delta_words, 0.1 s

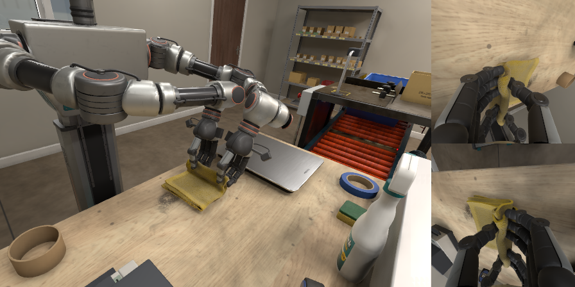R -28 393 600, -21 90 -38, 57 43 70, 8, tips 0 -14 146, 23 12 146, 0 12 148, -23 9 147. L 55 393 534, -38 87 -30, -55 -48 -68, 10, tips 0 14 146, 23 -7 146, 0 -14 147, -23 -9 147. Camera 445, 4 46 89, 100 -8 0

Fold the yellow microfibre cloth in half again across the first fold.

R left 12 up 19 near 16 tipaway 7 tipright 5 close 8t500505498i500500500m500495499r500498499 L left 12 up 21 near 14 tipaway 4 tipright 3 close 10t500496498i500500500m500503499r500501500
